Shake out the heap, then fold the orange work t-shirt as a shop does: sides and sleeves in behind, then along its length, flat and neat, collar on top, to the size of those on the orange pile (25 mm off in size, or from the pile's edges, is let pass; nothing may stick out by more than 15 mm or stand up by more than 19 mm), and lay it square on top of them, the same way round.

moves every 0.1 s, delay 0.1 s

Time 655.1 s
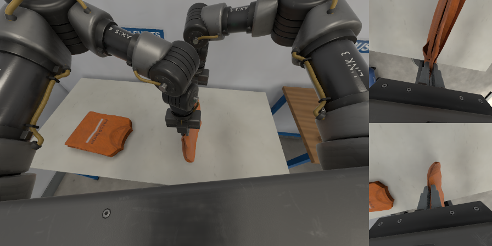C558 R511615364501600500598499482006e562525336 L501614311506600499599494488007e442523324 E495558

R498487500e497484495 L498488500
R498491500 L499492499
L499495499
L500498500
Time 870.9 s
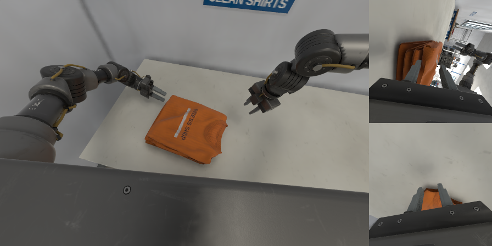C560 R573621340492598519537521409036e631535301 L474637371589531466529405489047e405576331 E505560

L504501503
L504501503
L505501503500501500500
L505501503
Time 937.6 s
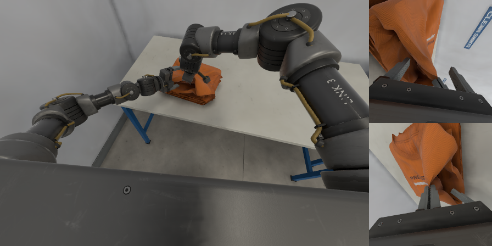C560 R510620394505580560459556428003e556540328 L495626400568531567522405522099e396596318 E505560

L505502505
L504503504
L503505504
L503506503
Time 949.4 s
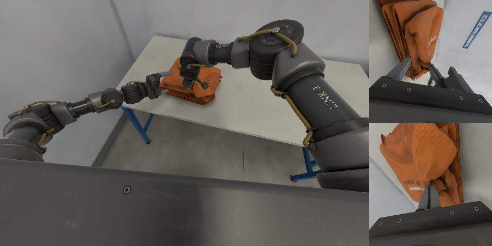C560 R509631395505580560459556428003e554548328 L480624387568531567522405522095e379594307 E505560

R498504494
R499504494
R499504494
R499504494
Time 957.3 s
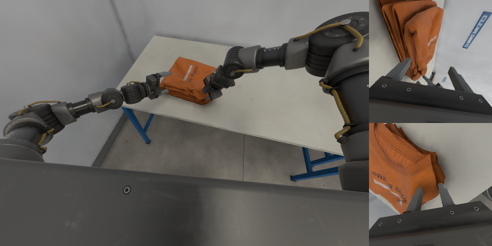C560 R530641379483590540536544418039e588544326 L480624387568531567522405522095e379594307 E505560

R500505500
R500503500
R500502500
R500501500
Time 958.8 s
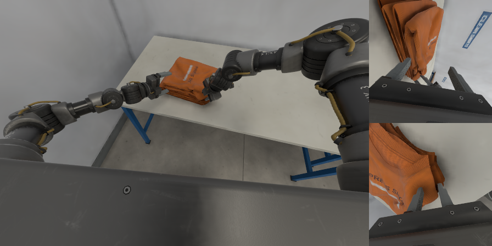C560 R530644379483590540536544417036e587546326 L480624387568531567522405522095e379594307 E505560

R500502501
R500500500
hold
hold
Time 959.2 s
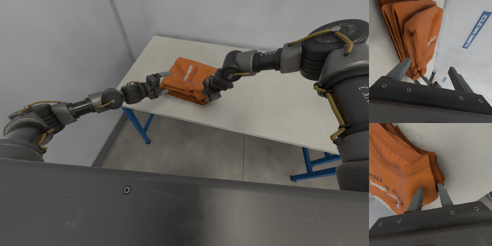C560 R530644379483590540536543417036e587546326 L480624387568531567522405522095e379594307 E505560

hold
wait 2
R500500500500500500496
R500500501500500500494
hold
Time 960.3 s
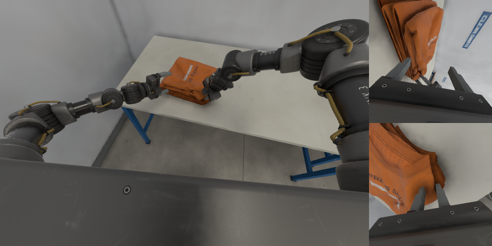C560 R530644380483590540536544417027e587546326 L480624387568531567522405522095e379594307 E505560

hold
hold
hold
R500500500500500500497
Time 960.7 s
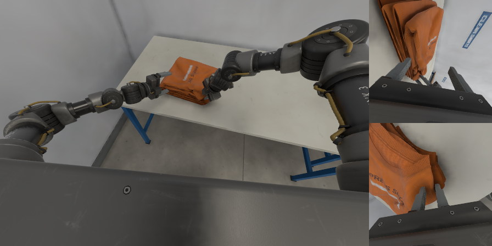C560 R530644380483590541536544418024e587547326 L480624387568531567522405522095e379594307 E505560

hold
hold
hold
R500501500500500500497
R500501499
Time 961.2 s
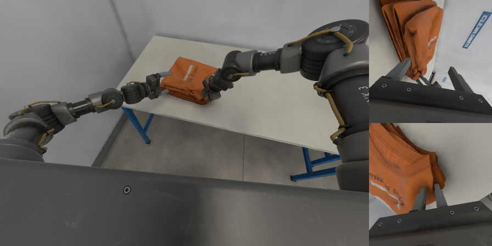C560 R530644380483590541536544418018e587547326 L480624387568531567522405522095e379594307 E505560

hold
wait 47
R500500500500500500496
R500501500
hold
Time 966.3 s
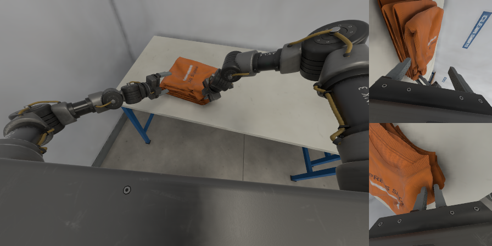C560 R530644380483590541536544418018e587547326 L480624387568531567522405522095e379594307 E505560

hold
R501500499500500500497
hold
R501500499500500500497
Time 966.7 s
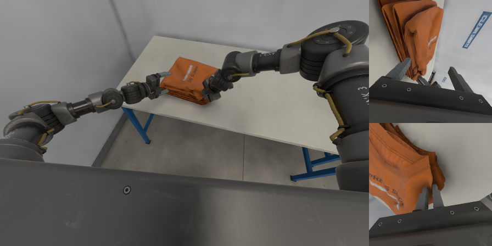C560 R530644380483590541536544418011e587547326 L480624387568531567522405522095e379594307 E505560

hold
R500500499500500500497
R501501498
R501501498
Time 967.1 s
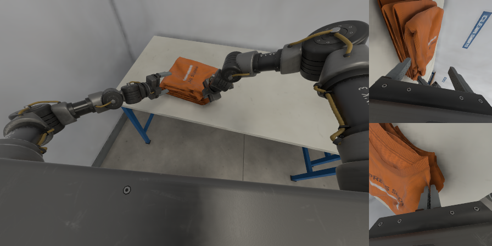C560 R530644379483590541536544418004e587547326 L480624387568531567522405522095e379594307 E505560

R501501497
hold
R501500498500500500490
hold
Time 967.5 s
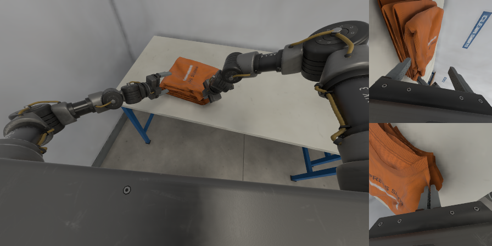C560 R530645379483590541536544418003e588547326 L480624387568531567522405522095e379594307 E505560

hold
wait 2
R500500500499500500500
R500498500
R501497500
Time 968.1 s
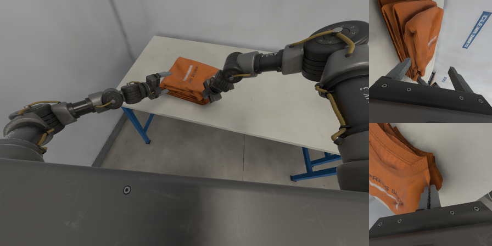C560 R530644378482590540536544418003e588547326 L480624387568531567522405522095e379594307 E505560

R502496500
R502496500500499500500
R502496500500498500500
R503498500500496500500
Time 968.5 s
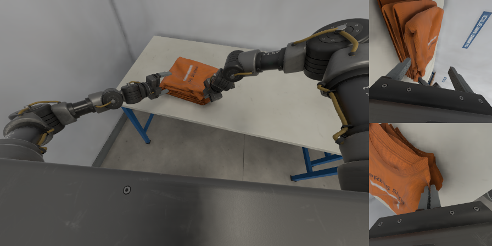C560 R531643378482590540537544418003e589546326 L480624387568531567522405522095e379594307 E505560

R504499500500495500500
R504499500500494500500
R504499500500493500500
R504499500500493500500
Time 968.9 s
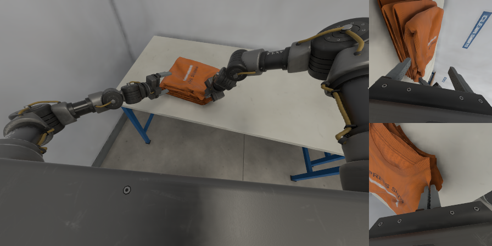C560 R532643378479590538544543421003e591545325 L480624387568531567522405522095e379594307 E505560

R504500500500493500500
R505500500500493501500
R506500500500493501500
R506499500500494500500
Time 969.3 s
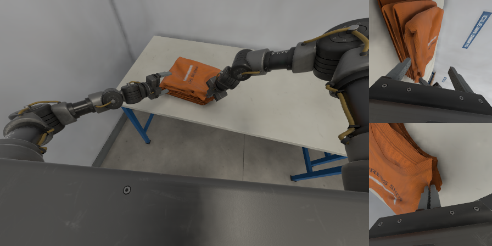C560 R534643378475590536551544426003e595545324 L480624387568531567522405522095e379594307 E505560

R505499500500495500500
R504500500500496500500e507505498
R503501500500497500500e507508498
hold
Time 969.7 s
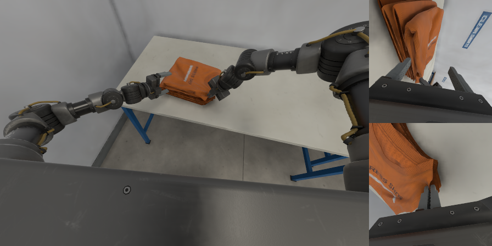C560 R536643379473590534555544429003e597547323 L480625387568531567522405521095e380594307 E505560

R501500499500499500500
hold
hold
hold
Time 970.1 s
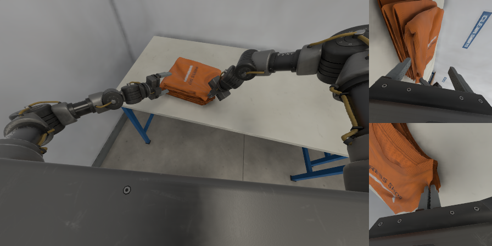C560 R536643379472590534556544429003e598547323 L480625387568531567522405522095e380594307 E505560

hold
R501501500
R501502499
R501502499500500499510
R501501500500500499504
R500500500500500500510
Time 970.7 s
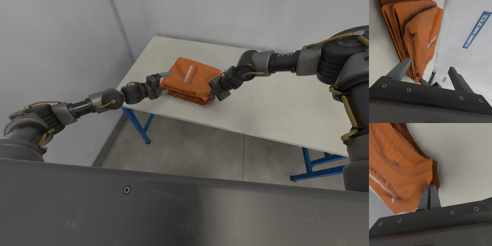C560 R536644378473590534556543429004e597547323 L480625387568531567522405522095e379594307 E505560

R499499501
R498498502500500500515
R498497503
R497496502501500500509
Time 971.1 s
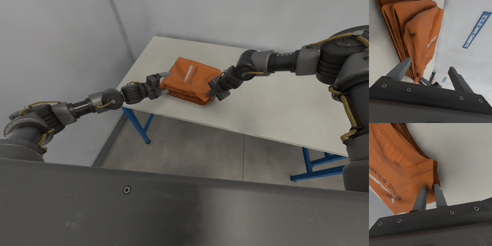C560 R536643379473590534556543429022e597547324 L480625387568531567522405522095e379594307 E505560

R498495502
R498495501500500500500
R499495500
R500494498500500500504
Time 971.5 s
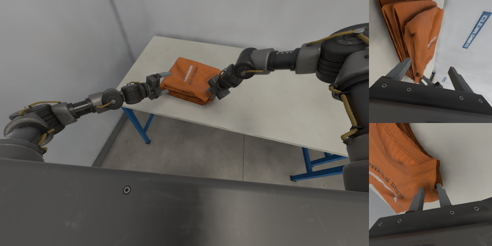C560 R535641380473590534556544430031e596546324 L480625387568531567522405522095e379594307 E505560

R501492495
R502491493
R502491491
R501493490
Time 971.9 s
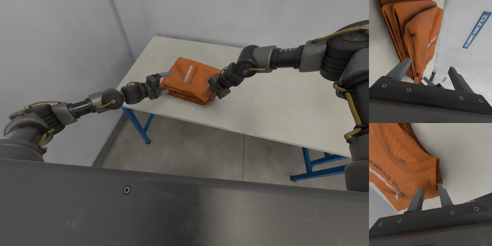C560 R536638378473590534556544430035e599544323 L480625387568531567522405522095e380594307 E505560

R499496491501502501500
R498498493503504502500
R498499493505506503500
R498499493506506503500
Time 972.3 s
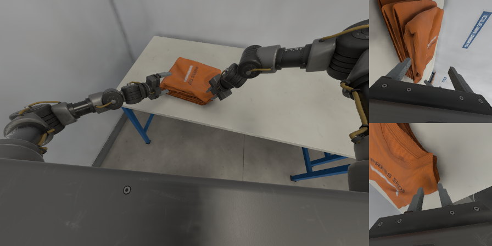C560 R535636374473588538552547429035e602544321 L480625387568531567522405522095e380594307 E505560

R497500492506507503500
R497500493506507503500
R498500493506507503500
R498500492506507503500e503505500
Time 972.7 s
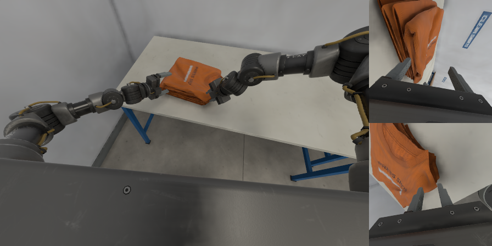C560 R534636371473583548543555429035e604546320 L480625387568531567522405522095e380594307 E505560

R497500491506507503500e501505500
R496501492506507503500e500508500
R497501492506507504500e502509500
R497501491506507504497
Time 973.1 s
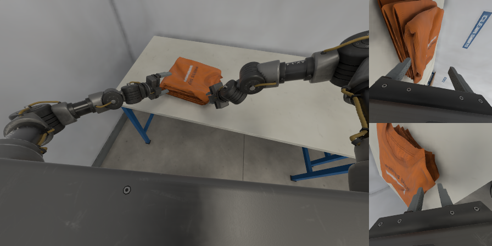C560 R533637368475578558533563430035e605550320 L480625387568531567522405521095e380594307 E505560

R497503491505506503500
R496501493505505502500
R497502495504504501500
R498501496503503501500
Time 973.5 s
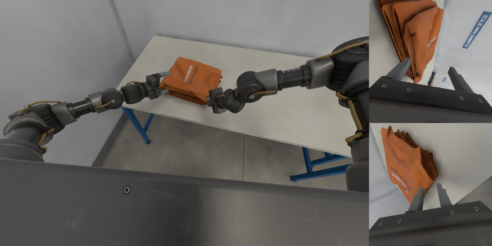C560 R532637365477572565525569432032e604552321 L480624387568531567522405522095e379594307 E505560

hold
hold
hold
hold
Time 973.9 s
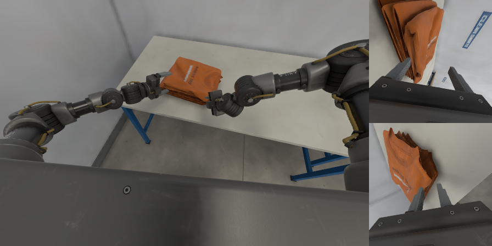C560 R531637364478571567523571433032e604553321 L480624387568531567522405522095e379594307 E505560

hold
R500501500
R501503501
R501504502
R501505503
R501505503
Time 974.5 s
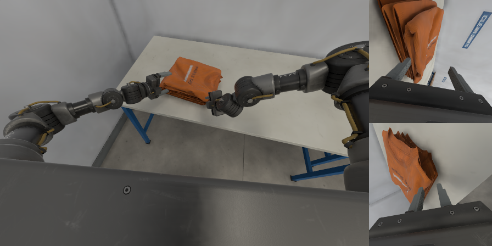C560 R532639365478571567523570433032e604554321 L480624387568531567522405522095e379594307 E505560

R501505503
R500505503
R500505503500500501500
R500505503
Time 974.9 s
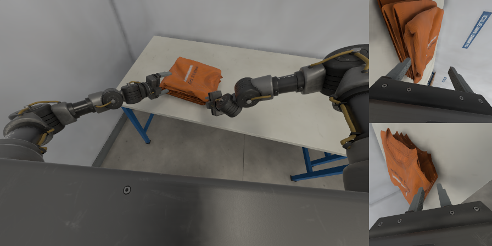C560 R532641366478571567523571433032e604556320 L480624387568531567522405522095e379594307 E505560

R501505503
R500504503
R500504504
R500503505500501500497
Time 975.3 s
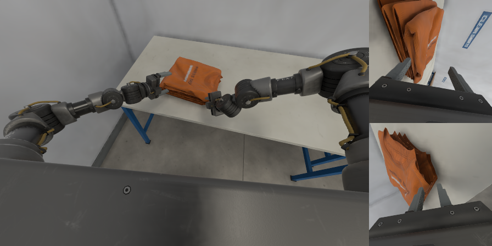C560 R532643368477571567523571433032e604558320 L480624387568531567522405522095e379594307 E505560

R500502505
R500501505
R500501506
R500500506
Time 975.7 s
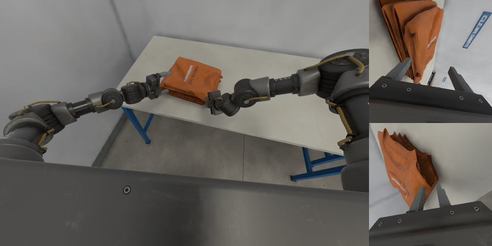C560 R532643370478571567522571433029e604558320 L480624387568531567522405522095e379594307 E505560

R499500505
R499500505500500500497
R499500504
R500499503
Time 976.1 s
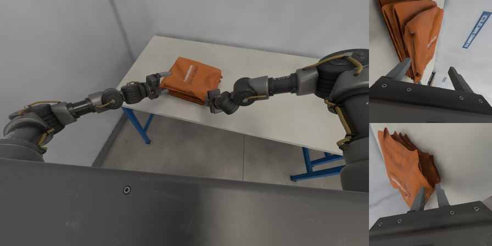C560 R532643372478571567522571433026e603558321 L480624387568531567522405522095e379594307 E505560

hold
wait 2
R499500500500500500497
R499500500500500500494
hold
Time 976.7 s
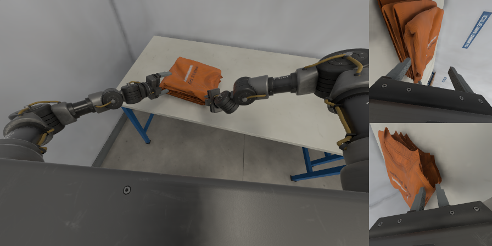C560 R531643373478571567522571433026e603558321 L480624387568531567522405522095e379594307 E505560

R500500500501499500494
Re498498500
R501501500500500500497
hold
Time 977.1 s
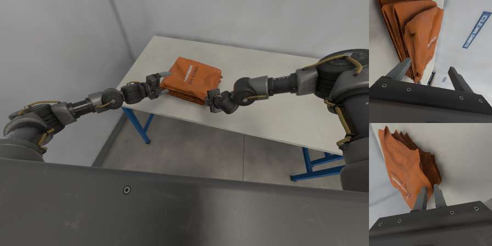C560 R531644373477570567523571433015e602558321 L480625387568531567522405522095e379594307 E505560

hold
hold
R500500500500500500497
hold
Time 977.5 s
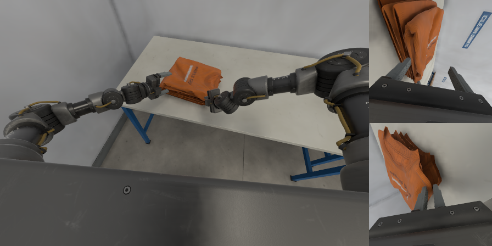C560 R532644373477571567522571433012e602558321 L480625387568531567522405522095e379594307 E505560

hold
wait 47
R500500500500499500497
R500500499500499500505
R501500499500500500504
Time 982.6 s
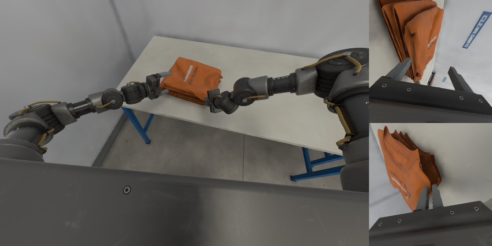C560 R531644373477571567523571433007e603558321 L480625387568531567522405522095e379594307 E505560

R501500498
R501501498500500500490
R500501497
hold
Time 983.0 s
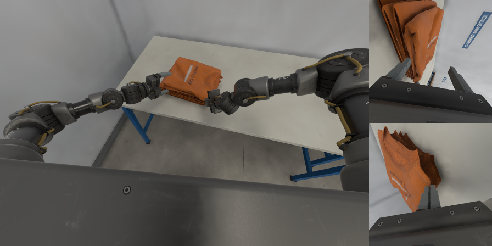C560 R532644372477571567523571433002e603558321 L480625387568531567522405522095e379594307 E505560

hold
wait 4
R501499499
R501498499
R501497500
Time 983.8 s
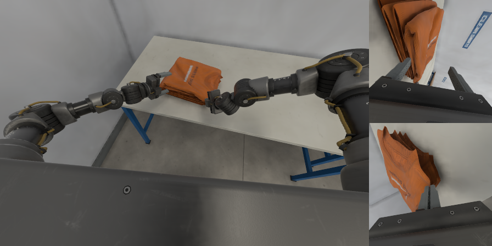C560 R532644372477571567523571433002e603558320 L480625387568531567522405522095e379594307 E505560

R501495500500501500500
R502494500
R502494500
R503496501
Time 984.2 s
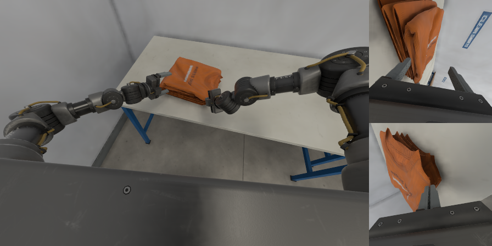C560 R532642372478571567522571433002e604557320 L480625387568531567522405522095e380594307 E505560

R503497501
R503497501
R503497501
R503498502
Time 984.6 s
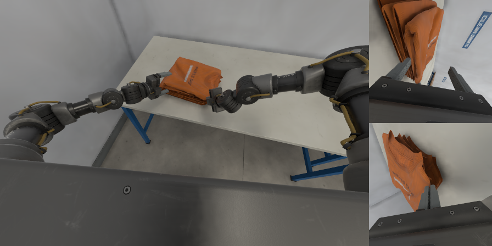C560 R534641372478571567522571433002e605556320 L480625387568531567522405522095e379594307 E505560

R504499502
R505499503
R506499504
R505499504
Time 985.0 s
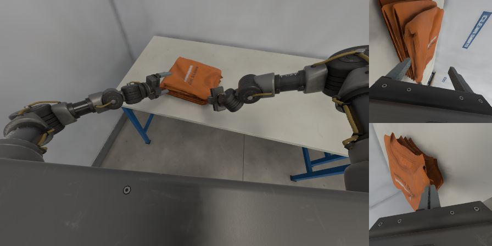C560 R535640373478571567522571433002e606555319 L480625387568531567522405522095e379594307 E505560

R505500503
R503500503
R503500502
hold
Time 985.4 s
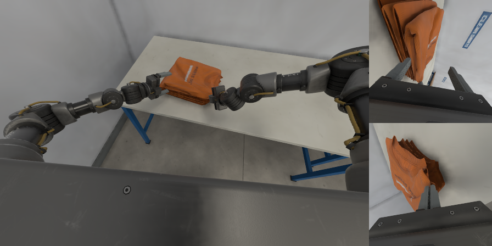C560 R537640375478571567522571433002e607555319 L480625387568531567522405522095e379594307 E505560

hold
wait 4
R500501500
R500502500
R500503500
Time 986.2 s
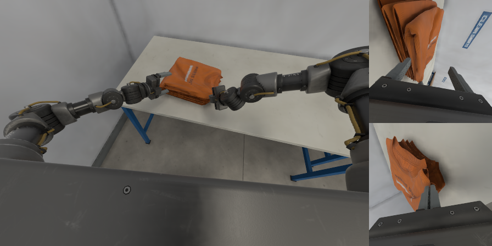C560 R537640375478571567522571433002e608556319 L480625387568531567522405522095e379594307 E505560

R500503500
R499503501
R500503501
R500503501
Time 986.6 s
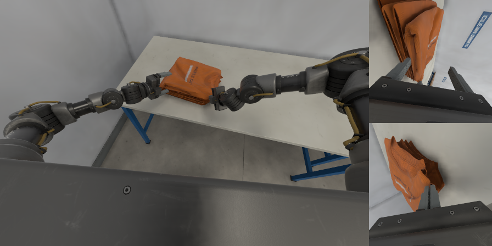C560 R537642375478571567522571433002e607557319 L480625387568531567522405522095e379594307 E505560

hold
R500501500
hold
hold
hold
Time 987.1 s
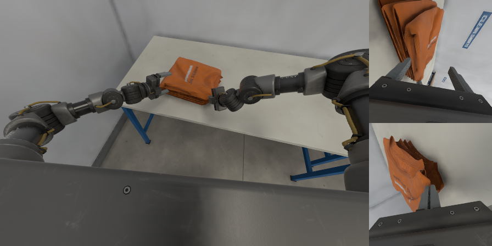C560 R537643375478571567522571433002e607557319 L480625387568531567522405522095e379594307 E505560

R500500501500500500510
R500500502500500500507
R499500502
R499499502500500500504e496496502
R499498503
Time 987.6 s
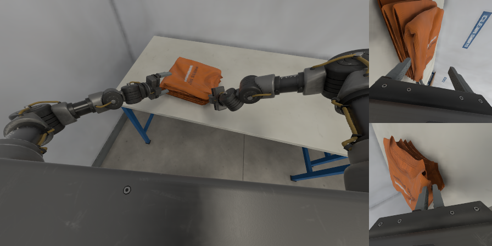C560 R537643376478571567522571433009e606557319 L480625387568531567522405522095e379594307 E505560

R499497503500500500515
R499497501
R500497500500500500506
R501497500
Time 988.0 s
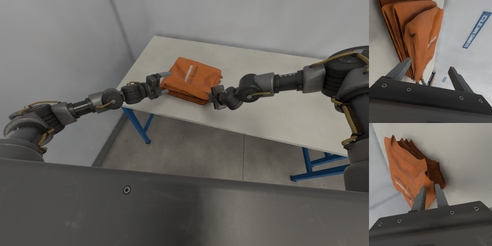C560 R536642377478571567522571433029e606556320 L480625387568531567522405522095e379594307 E505560

R501497499500500500503
R501497495
R502496491
R503495489
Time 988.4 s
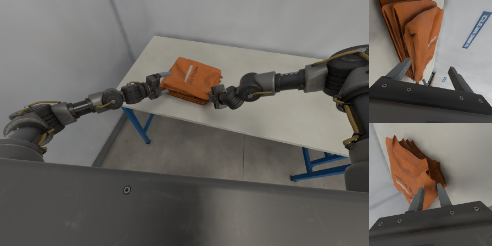C560 R537640375478571567522571433033e607555319 L480625387568531567522405522095e380594307 E505560

R504494490
R504493491
R503491493500500500503
R503488494
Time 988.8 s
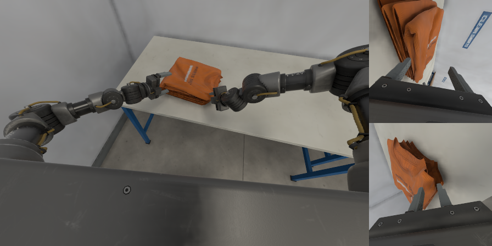C560 R538638371478571567522571433033e610553318 L480625387568531567522405522095e379594307 E505560

R502487494
R502486494
R502486496
R502489497
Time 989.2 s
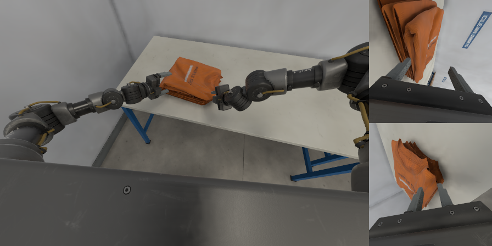C560 R539632369478571567522571433036e611549317 L480625387568531567522405522095e379594307 E505560

R502493498
R501496499
Re498495501
hold
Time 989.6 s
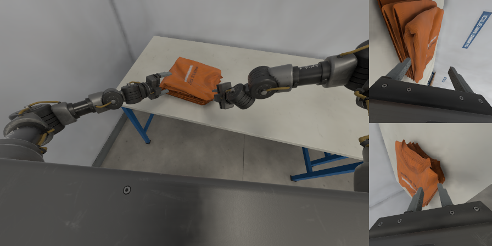C560 R540630368478571567522571433036e612547317 L480625387568531567522405522095e379594307 E505560

hold
hold
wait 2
R497499501500499498500
R493498503499497496500
